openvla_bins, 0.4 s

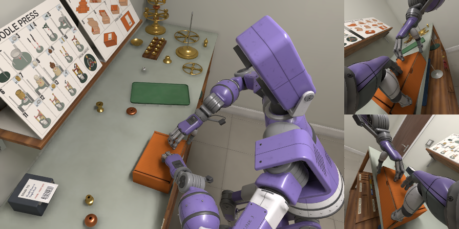R 41 128 1173, -33 78 53, -75 13 -65, 75, tips 15 2 124, 21 92 125, 4 92 125, -13 93 121. L 4 222 1101, -20 45 87, 32 87 -38, 74, tips 15 -2 124, 21 -90 126, 4 -92 125, -13 -92 122. Base. Camera 1000, 8 -71 -69

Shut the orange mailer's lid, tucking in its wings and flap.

128 128 128 128 128 128 199 128 128 128 128 128 128 128 128 128 128 128 128 128 129 129 128 128 128 196 128 128 128 128 126 127 128 128 128 128 128 128 128 128 128
